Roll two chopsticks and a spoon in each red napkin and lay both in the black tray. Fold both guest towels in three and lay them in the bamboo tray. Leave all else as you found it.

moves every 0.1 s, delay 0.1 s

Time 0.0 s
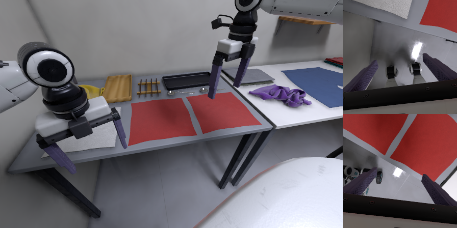C540 R548569361500600500583500556128e602507308 L449589306500600500583500556128e402538249 E466541

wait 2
R502501500
R505502499499499501500
R509503499499499502500e507506496
R511505498498499502500e509507495
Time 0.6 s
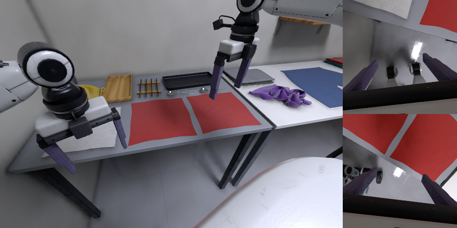C540 R551569361499600499582502557128e603508307 L449589306500600500583500556128e402538249 E466541

R513507497498497503500e510510495
R514509497497496504500e512513494
R514512495497496504500e512517495
R512515493496495505500e513521495
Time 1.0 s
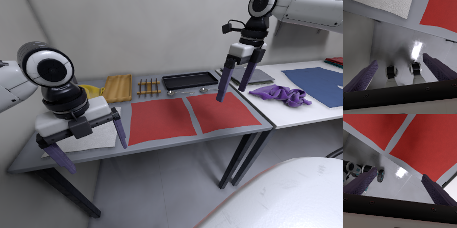C540 R556573359493600495579509561128e609515305 L449589306500600500583500556128e402538249 E466541

R509518491495493506500e512522495
R506520491495491507500e510525497
R501522490495489508500e508530499
R495524488495486509500e505531501
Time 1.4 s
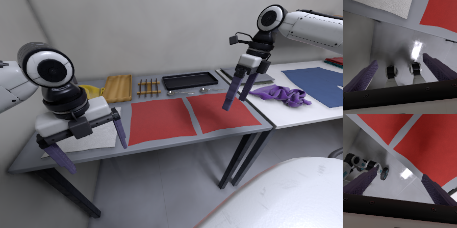C540 R559582355483597486568522570128e613527304 L449589306500600500583500556128e402539249 E466541

R488525487495484510500e501530504
R482525486495482510500e498533507
R475524485496480510500e493535511
R469521487497479511500e487532514
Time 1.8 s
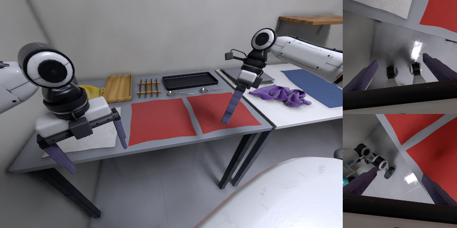C540 R553592350474593474546535581128e613538306 L449590306500600500583500556128e402539249 E466541

R464517491499479510500e482529517
R461515496501480509500e478524519
R458513502503482507500e473521521
R457510507504484505500e469515523
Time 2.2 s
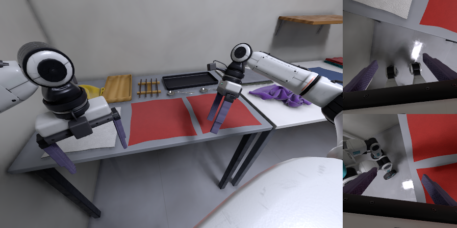C540 R536599347471589465513540591128e605550313 L449589306500600500583500556128e402538249 E466541

R456506508506485504500e467510523
R455501509507485503500e466506521
R455498508508484502500e464499521
R456496506510482500500e463494520
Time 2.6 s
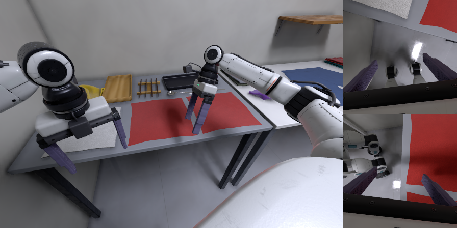C540 R516601350475590465488532594128e590556323 L449589306500600500583500556128e402539249 E466541

R457495504511481499500e462491518
R457493502512481499500e462487516
R459491501512481498500e462485513
R463490500512481497500e464484510
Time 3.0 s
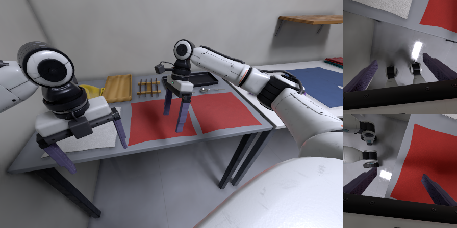C540 R497599352486596475461517590128e573552331 L449589306500600500583500556128e402538249 E466541

R468490501512483497500e467481508
R473490501512485497500e472484505
R477490501511487497500e476485503
R482491501509489497500e479484502
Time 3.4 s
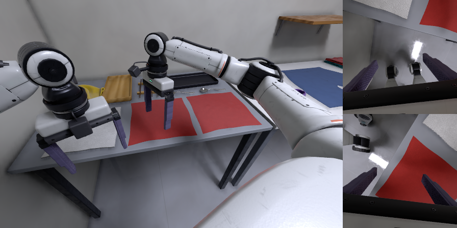C540 R483594352496600492437504578128e555542335 L449589306500600500583500556128e402538249 E466541

R486492502507492497500e485487501
R490494501505495498500
R494497501503497499500
hold
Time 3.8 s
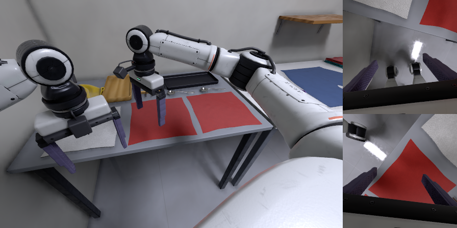C540 R478590353500600500431501572128e550538335 L449589306500600500583500556128e402538249 E466541

R500500500
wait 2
B500500499
B501500495
B502500488
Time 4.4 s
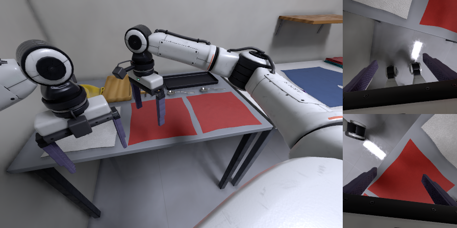C540 R478590353500600500430500572128e550538335 L449589306500600500583500556128e402538250 E466541

B503500479
R501500500 B504500472
B505500466
L501500501 B506500459
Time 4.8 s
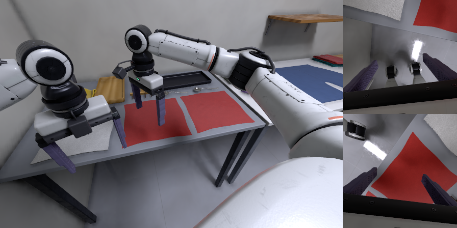C540 R478590353500600500430500572128e550538335 L449589306500600500583500556128e402538249 E466541

B507500452
R501500500 B508499446
B509499441
R501500501 B510499437
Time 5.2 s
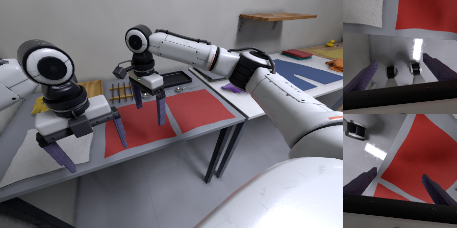C540 R478590353500600500430500572128e553538335 L449589306500600500583500556128e403538253 E466541

B511500432
B511500428
B511499424
L501500500 B511499422
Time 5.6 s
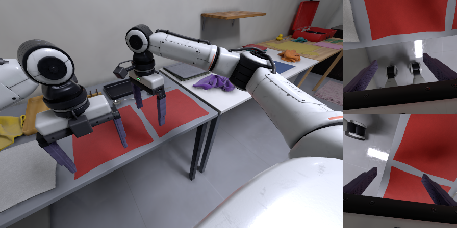C540 R479590353500600500430500572128e550538335 L449589306500600500583500556128e402538249 E466541

R501500500 B512499420
B512499419
B513499418
B513499418
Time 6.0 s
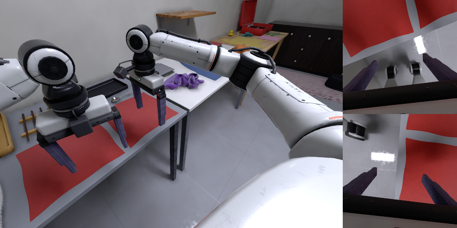C540 R479590353500600500430500572128e550538335 L449589306500600500583500556128e402538250 E466541

B512499419
B511499420
B511499422
B512499425
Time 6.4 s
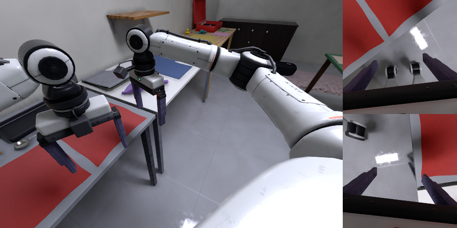C540 R479590353500600500430500572128e553538335 L449589306500600500583500556128e403538253 E466541

B511500429
B510500432
B509499437
B509499442
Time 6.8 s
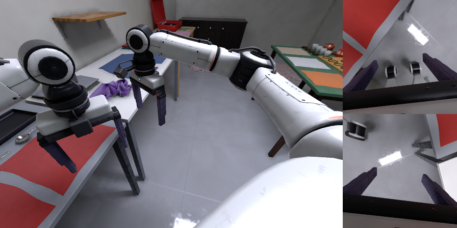C540 R479590353500600500430500572128e553538335 L449589306500600500583500556128e403538253 E466541

R499500500 B508500448
B507500453
L499500499 B506500460
B505500467
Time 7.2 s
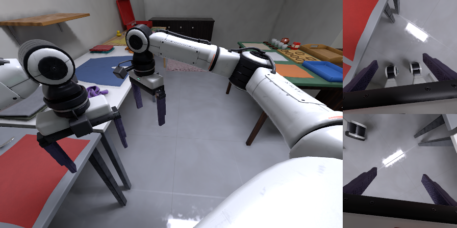C540 R478590353500600500430500572128e550538335 L449589306500600500583500556128e402538250 E466541

B504500474
B503500480
R499500500 B502500488
L499500500 B502500495
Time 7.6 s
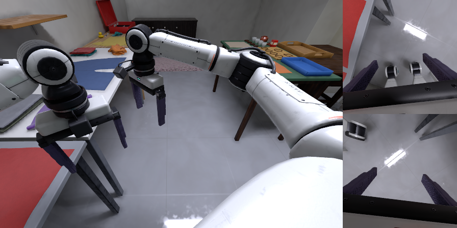C540 R478590353500600500430500572128e550538335 L449589306500600500583500556128e402538249 E466541

R499500499 B509500499
B524500500
L499501501 B539500500
B548500500
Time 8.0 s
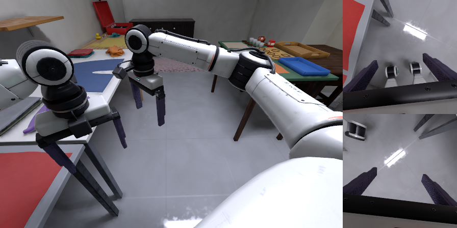C540 R478590353500600501430500572128e549538336 L448588306500600500583500556128e401538250 E466540

B550500500
B545500500
B533500500
L501499499 B516500500
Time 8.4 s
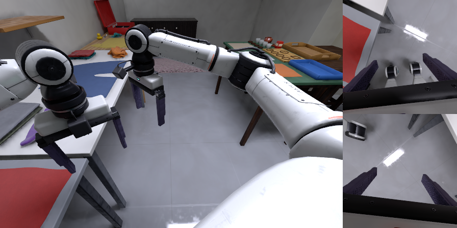C541 R478590353500600500430500572128e550538335 L449589306500600500583500556128e402538249 E466541

B503500504
B501500512
B505500523
R498501501 L498501501 B509500534
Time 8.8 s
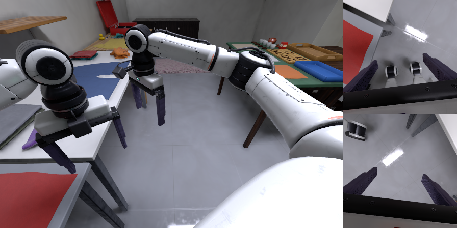C540 R478590353500600500430500572128e548538337 L448588306500600500583500556128e401538249 E466541

R498501500500499500500 B513500545
B516501553
B517501561
L499501500 B519501567
